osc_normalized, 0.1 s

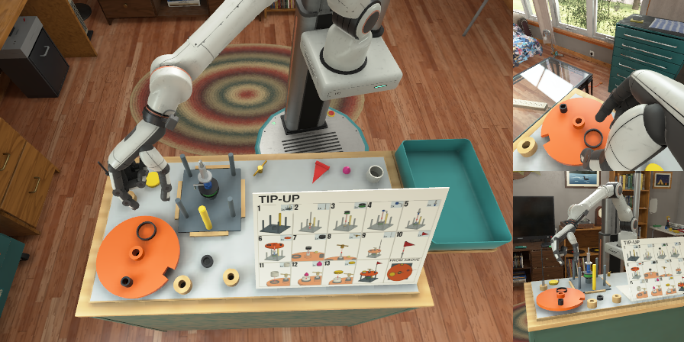R 549 -685 185, 52 6 -85, 9 -100 -1, 32, tips 21 29 176, 22 104 178, 9 62 105, -14 58 94, -30 56 84. Camera 920 -484 892, -48 9 -87, 20 98 -1

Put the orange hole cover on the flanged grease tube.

[0.048, -0.066, -0.065, 0.002, 0.012, -0.012, 0.53, 0.000, 0.000, 0.000, 0.000, 0.000, 0.000, 0.000, 0.000, 0.000, 0.000, 0.000, 0.000, 0.000, 0.000, 0.000]
